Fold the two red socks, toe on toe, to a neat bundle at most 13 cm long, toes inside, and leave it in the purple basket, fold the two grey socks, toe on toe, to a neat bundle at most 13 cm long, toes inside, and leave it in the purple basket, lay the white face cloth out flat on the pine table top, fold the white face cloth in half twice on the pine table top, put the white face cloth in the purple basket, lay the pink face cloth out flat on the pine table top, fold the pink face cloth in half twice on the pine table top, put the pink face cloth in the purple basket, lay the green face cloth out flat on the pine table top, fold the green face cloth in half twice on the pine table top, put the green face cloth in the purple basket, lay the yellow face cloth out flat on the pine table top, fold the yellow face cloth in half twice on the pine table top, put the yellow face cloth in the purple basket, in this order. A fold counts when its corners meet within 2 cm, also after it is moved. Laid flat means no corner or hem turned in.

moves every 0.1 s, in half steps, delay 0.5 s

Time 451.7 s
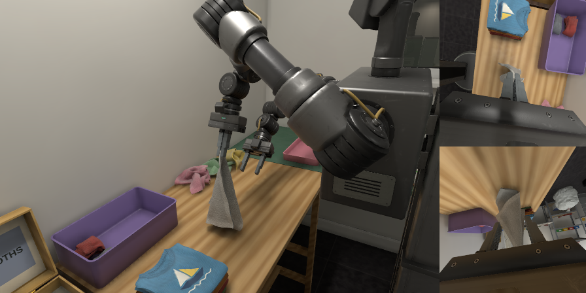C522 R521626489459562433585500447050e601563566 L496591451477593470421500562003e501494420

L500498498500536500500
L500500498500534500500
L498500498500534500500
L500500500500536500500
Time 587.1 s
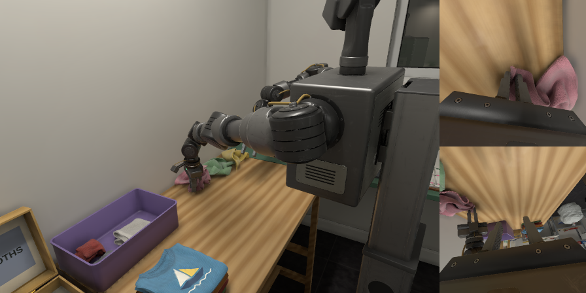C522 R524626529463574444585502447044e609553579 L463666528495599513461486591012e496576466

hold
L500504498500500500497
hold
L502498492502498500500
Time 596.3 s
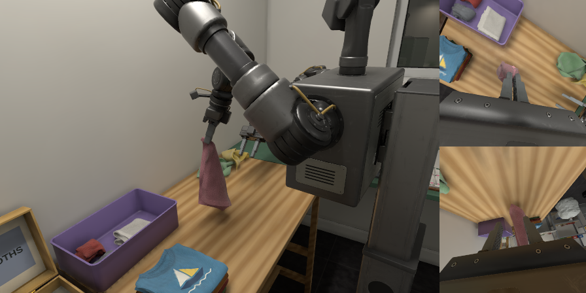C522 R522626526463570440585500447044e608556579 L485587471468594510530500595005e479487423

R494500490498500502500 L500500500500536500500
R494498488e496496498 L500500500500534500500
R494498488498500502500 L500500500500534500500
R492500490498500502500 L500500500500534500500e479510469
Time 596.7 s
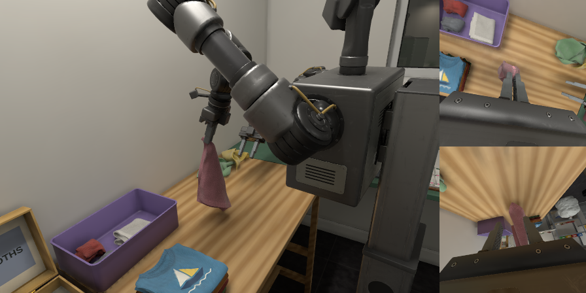C522 R521626524462569438585500447044e607557579 L485587471470594517550500586005e477487419

R492502490498500502500 L500502500502536500500
R492500488498500502500 L500500500502536498500
R492498488 L500500498500536498500
R492500488498500502500 L502500498500534500500
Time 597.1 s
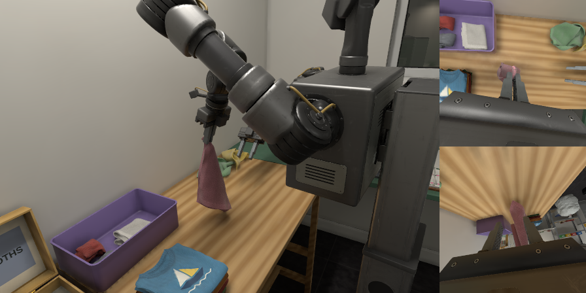C522 R520626522461568437585500447044e606557578 L485587471475594523570501572005e472488414

R492498490 L502500500500534500500
R492500490496500502500 L502500500500536500500e483512475
R492500490 L500502500500536500500
R494500490 L500502498500534500500
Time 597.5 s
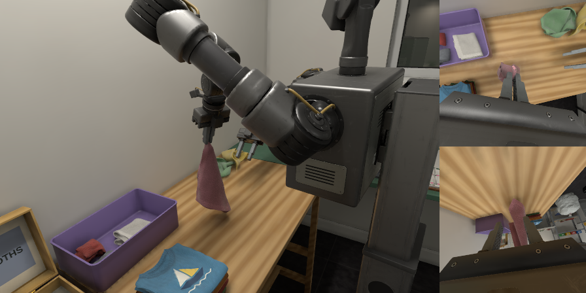C522 R518626520461566436585500447044e604558578 L485587471482594529585500553005e467491408

R494500490498500500500 L500502498500530500500
R494500490 L500502500500528500500
R492500490498500502500 L500506500500526500500
R492500490 L500510500500526500500
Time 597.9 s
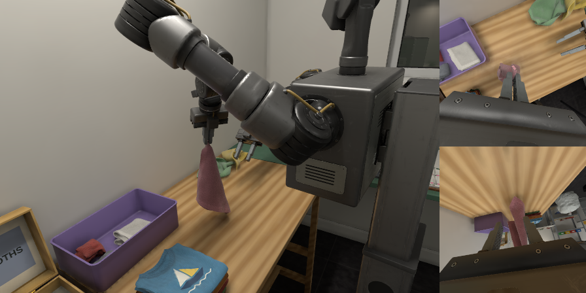C522 R517626518460565435585500447044e603559578 L485587471489594532595500531005e463494403

R492500490 L500510500500526500500
R492498490 L500510500500526500500
R494498490498500502500 L500510500500526500500
R494500490 L500510500500524500500
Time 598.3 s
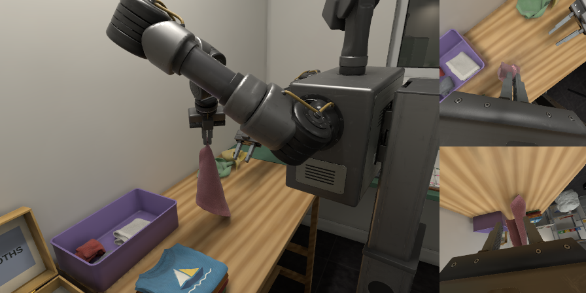C522 R515626516460564434585499447044e602560578 L485588471496594534599500511005e460497399

R496500492 L500508500500524500500e494510494
R496500492 L500508500500526500500e494508494
R496500492498500500500 L500506500500526500500
R496500494 L502506498500524500500
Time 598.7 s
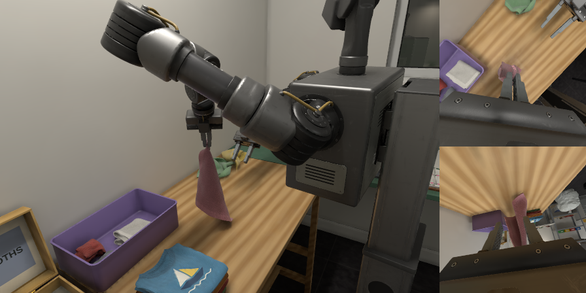C522 R514626514459563434585500448044e600561577 L485590471502594534600500493005e457501397

L502504498500516500500
hold
R500498498
hold
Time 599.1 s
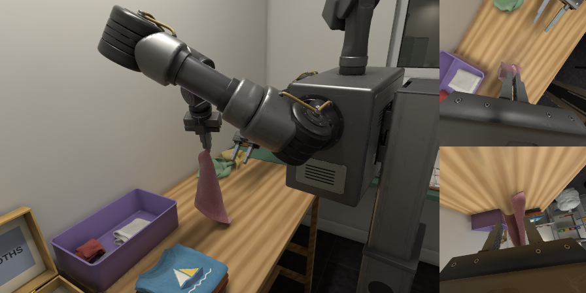C522 R513626512459562433585500448044e599562577 L485592471508594533597500476005e455503396

hold
R500500500
hold
hold
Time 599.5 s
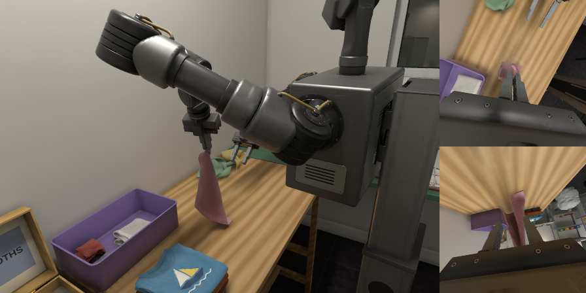C522 R512626512459562433585500448044e599562577 L485593471511594532595500468005e454505395

hold
hold
hold
hold
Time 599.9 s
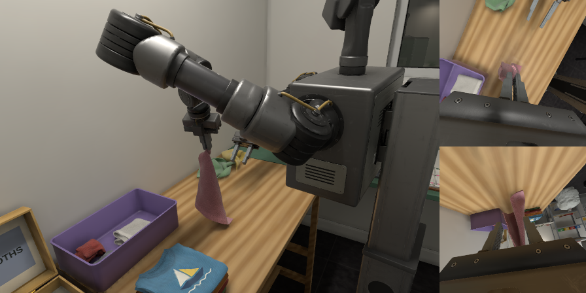C522 R512626511459562433585500448044e599562577 L485593471511594532595500468005e454505395

hold
hold
hold
hold
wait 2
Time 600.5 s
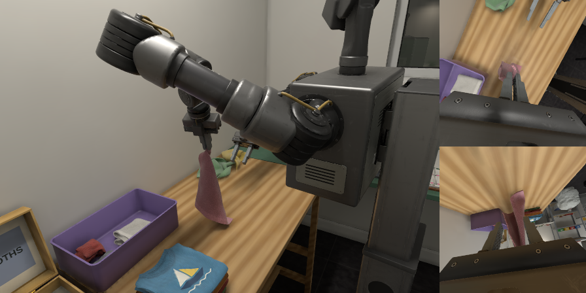C522 R512626511459562433585500448044e599562577 L485593471511594532595500468005e454505395

hold
R482508487492498506497
R465518475486494507496e470528489
R447528460482492509500e449540480
R436532456482492509497 L498500500
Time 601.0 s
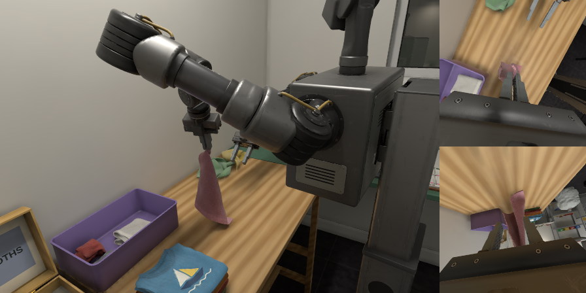C522 R512626511459562433585500448044e599562577 L485593471511594532595500468005e454505395

R426536447482494509500
R422538445482494509497
R422540443482492511500
R426538443484492511500
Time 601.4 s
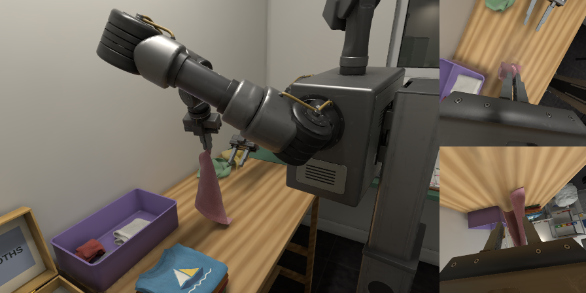C522 R508628508459556428586499450040e596565576 L486593471511594532595500468005e454505395

R432536445484494509500
R442530448484494509500
R458524452
R472516457496500504497
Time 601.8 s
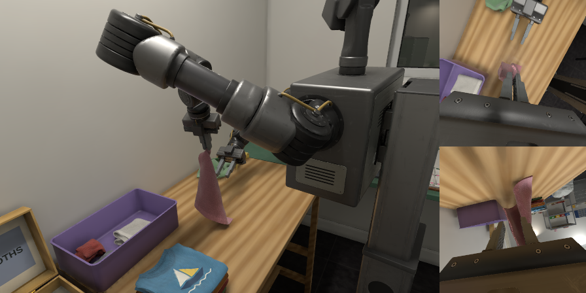C522 R496634500460546421589498454034e582576569 L485593471511594532595500468005e454505395

R481512461
R485512465500500500500
R487510470
R491510476
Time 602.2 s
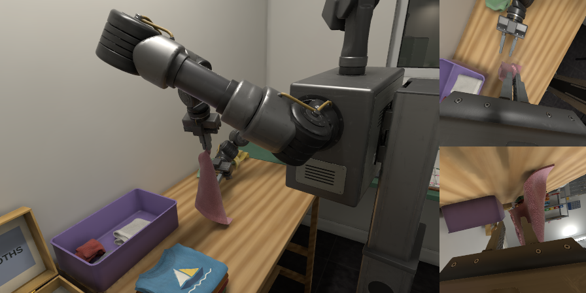C522 R481642488462532413591500460034e568587557 L485593471511594532595500468005e454505395

R495506484
hold
hold
hold
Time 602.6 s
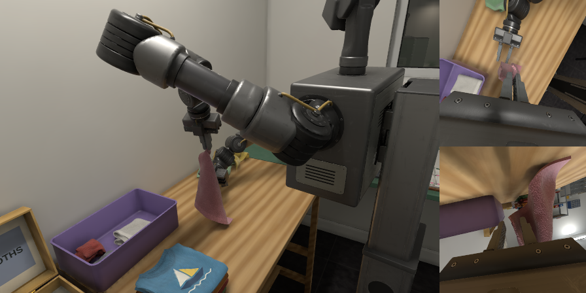C522 R477644480462531413592500460031e563592551 L485593471511594532595500468005e454505395

hold
hold
hold
R502500500500500500496
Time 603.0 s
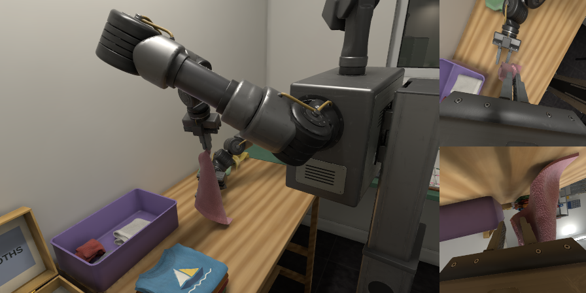C522 R476646478462531413592500460031e561593548 L485593471511594532595500468005e454505395

hold
R500500500500500500496
hold
R500500500500500500496
hold
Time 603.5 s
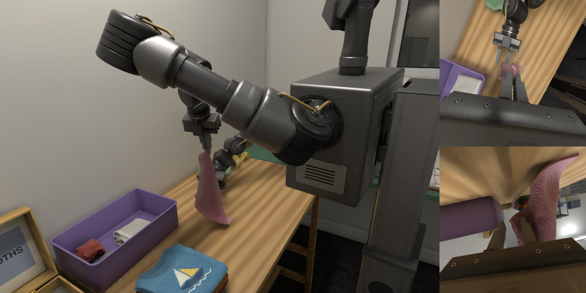C522 R476646478462531413592500460031e561593548 L485593471511594532595500468005e454505395

R500500500500500500496
hold
R500498500500500500496
hold
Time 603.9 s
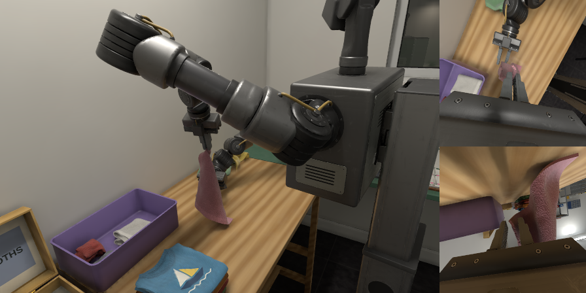C522 R476646478462531413592500460019e561593548 L485593471511594532595500468005e454505395

R500500500500500500497
hold
R502500498500500500497
hold
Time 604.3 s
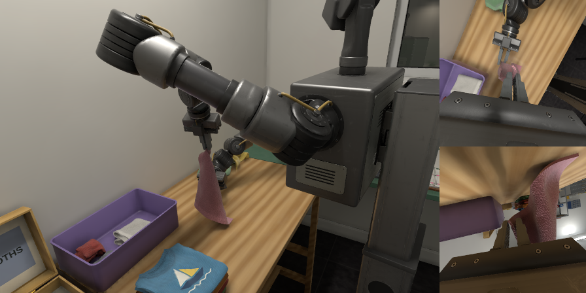C522 R476646478462531413592500460011e561593548 L485593471511594532595500468005e454505395

hold
hold
hold
R500500500500500500506
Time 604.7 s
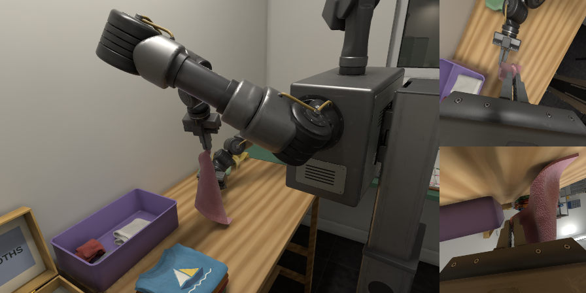C522 R476646478462531413592500460004e561593548 L485593471511594532595500468005e454505395

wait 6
R506496508508502496500 L498498498500502500500
R511492518514502493500e503462524 L496496494498502500500
R519486527520502489500 L494494492496504502500
R523482531520502489500 L494494492
R527478533520502489500 L492494492498504502500
R527476537520502489500 L492494490498504502500
R527476537520502489500 L492494490496504502500
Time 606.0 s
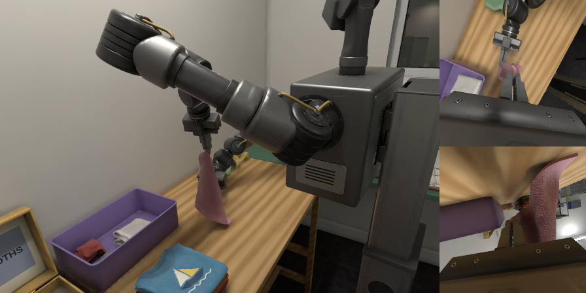C522 R476645478462533414591500459004e562592549 L485593471511594532595500467005e454505395

R527476537520502489500 L492494490
R529472537522504487500 L492498492496504500500
R531468535527504485500 L492500492496504502500
R531466535527502485500 L492502492496504502500
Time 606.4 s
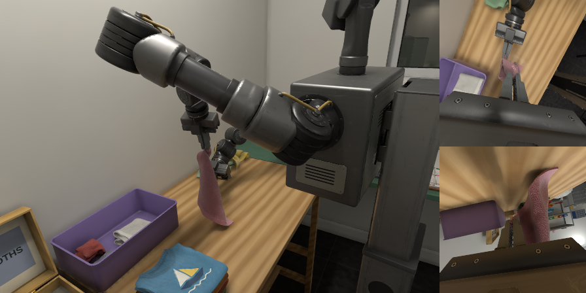C522 R480642484463547420590499457004e563582556 L484592469511595530594500465005e455504394

R529464535527502485500 L492502494496504502500
R529462535527502485500 L492502496496504502500
R531460535529504485500e496416502 L492504498496504502500
R531460533527504485500 L494506498496504502500
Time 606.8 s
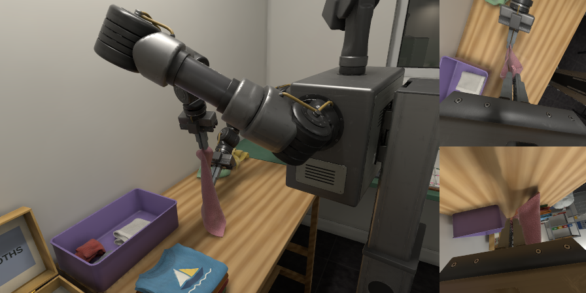C522 R486637491465560428589498455004e566571561 L482591468511595528593500463005e455503393

R529456533527504485500 L496508500496506502500
R527456529527502483500 L496510502496506502500
R527454529527502483500 L494512502496504502500
R527456527527504485500 L494512502496504502500
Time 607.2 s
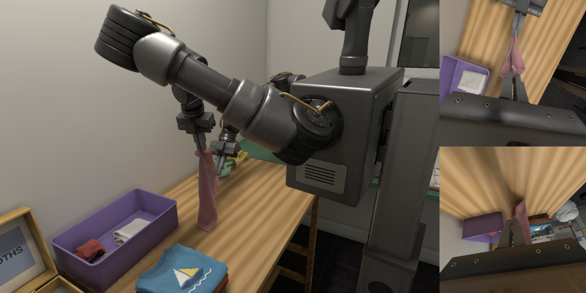C522 R492630498471575441588497453004e567558564 L481591466510596525592500461005e455503393

R525456525527504485500 L496512502496504502500
R521460519524504487500 L498510504498504502500
R517464517520502489500 L500510504498504502500
R515466515516502491500 L500510506
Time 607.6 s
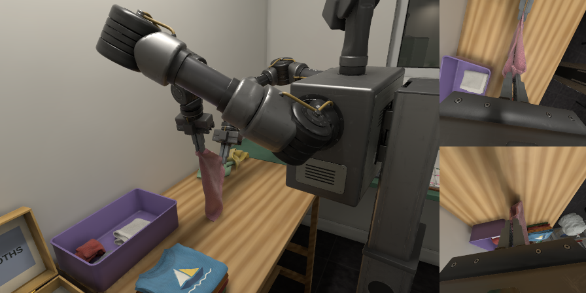C522 R497622504478587457587497450004e565542563 L480593466510597522591500458005e455503395

R516466513516502491500 L500510508498502502500
R516466513516502491500 L500510510498502502500
R516466511516502491500 L500512508496502502500
R514468511516502491500 L502510506
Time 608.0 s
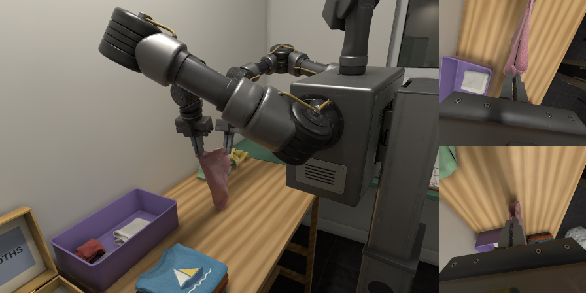C522 R502613509486595473585498447004e563529559 L479595467509598519590500456005e455504398

R512470510516502491500e489458468 L502510506498504502500
R510476510516502491500 L500508506498504502500
R510480508516502491500 L500506504
L500502502498502500500
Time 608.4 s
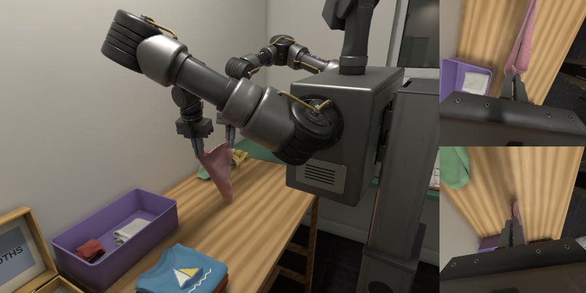C522 R505607512492598485584499446004e561521554 L479597469509598518589500454005e455505401

R504496504
hold
hold
hold
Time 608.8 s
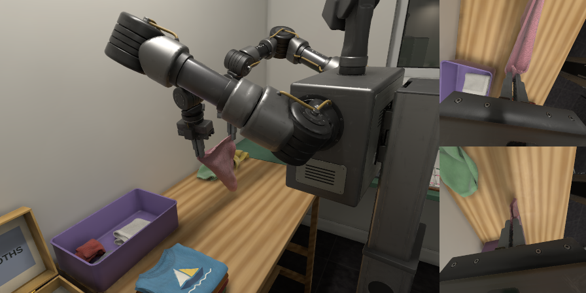C522 R507601514497600495584500445004e559513549 L479599470508598516588500452005e456506404

hold
hold
hold
hold
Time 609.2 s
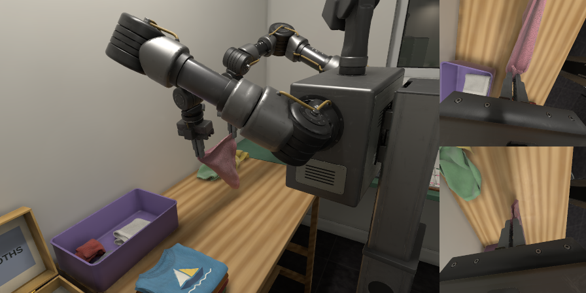C522 R508599514500600500583500445004e558511546 L479600470509598516587500452005e456506405

hold
hold
hold
hold
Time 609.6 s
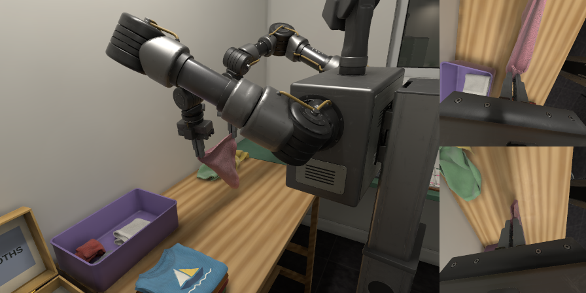C522 R508599514500600500583500445004e558511546 L479599471509598516587500452005e456506405

hold
hold
R496510496494500504500 L500498496500498500500
R490520492486498507500 L498494492
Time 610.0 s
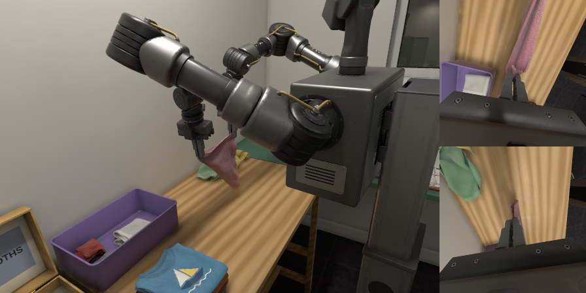C522 R508599515500600500583500445004e558511546 L479599471509598516587500452005e456506405

R486530489480498511500 L498490490502496500500e503490484
R484536489478498513500 L498488490e501488480
R484540487480498513500 L500486490502498498500e501490478
R483542483480498511500 L500484488502498498500
R481544481480498511500 L500486488502496498500
R481542481478498511500 L500486490504496498500
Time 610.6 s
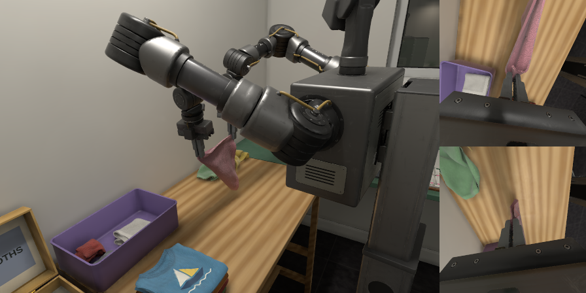C522 R507601514498600496584499445004e559513548 L479599470509598516588500452005e455506404

R479542481476496513500 L502486494504496498500
R477542479473496515500 L504486496504496498500
R475544475473496517500 L506488498502496498500
R475544473473498517500e513566518 L506488498502496498500
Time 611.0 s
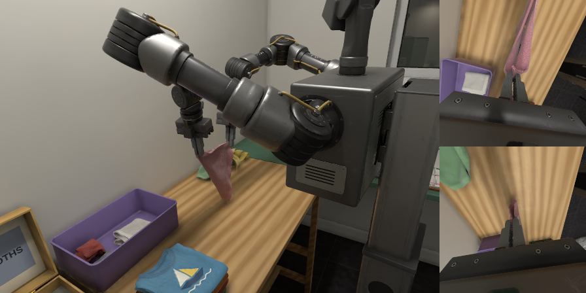C522 R504609511491598482584498446004e561523555 L479597468509598518589500454005e456504400

R473544469473498515500 L506488498504496498500
R473542469473498515500 L506490498504496498500
R473542467473496515500 L506492498504496498500
R471540465473496515500 L506494500504496498500
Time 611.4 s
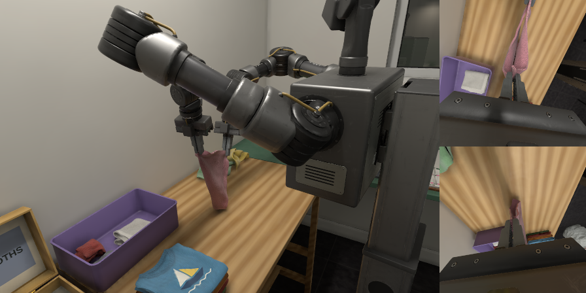C522 R500617507483593466586497449004e564535560 L479594466510597521590500457005e455503396

R469538465473496515500 L508496504504496498500
R469536463471498515500 L508496506504496498500
R471536463471498515500 L508496506504496498500
R473532465473498515500 L508498506504496498500
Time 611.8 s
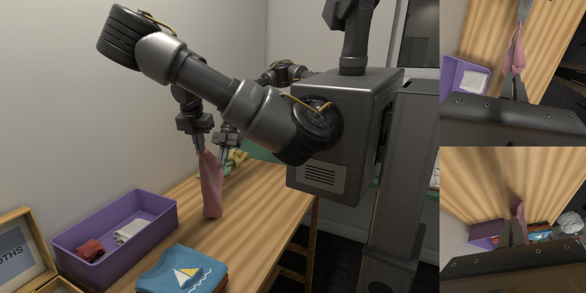C522 R495626502475583450587497451004e566548563 L480592466510597523591500459005e455503394

R473528467477496515500 L510500506504496498500
R475522469482498511500 L508502506
R477520469484498509500 L508502508502496500500
R479518469484498509500 L508504508502496500500
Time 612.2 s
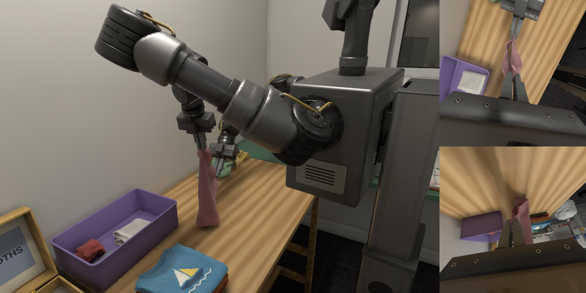C522 R489634495469570435589497454004e566563563 L481591467511596526592500462005e455503393

R479518471484498509500 L508504508502496498500
R479518471484498509500 L508506508502498498500
R481516473484498509500 L506506506504498498500
R483514475484498509500 L506506506
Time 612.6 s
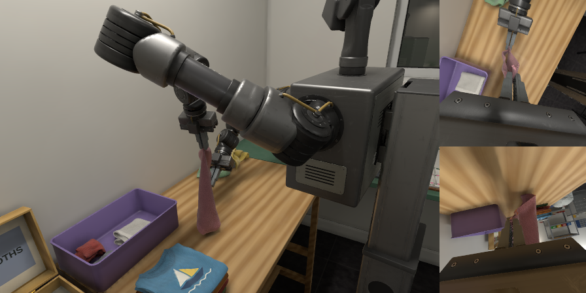C522 R484639488465555424590498456004e565576559 L483591468511595528593500464005e455504393

R485510479484498509500 L504502504502496500500
R489508484486498507500 L504502504502496500500
R494504490490500506500
L502500502
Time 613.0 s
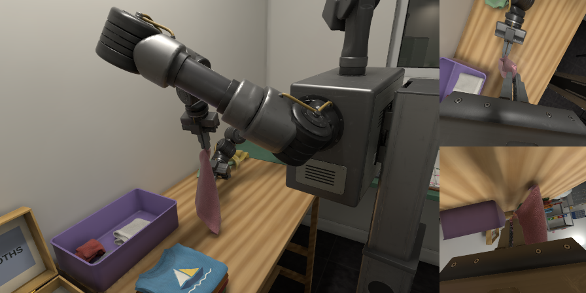C522 R479643482463544418591499458004e563585554 L484592470511595530594500466005e455504394

hold
hold
hold
hold
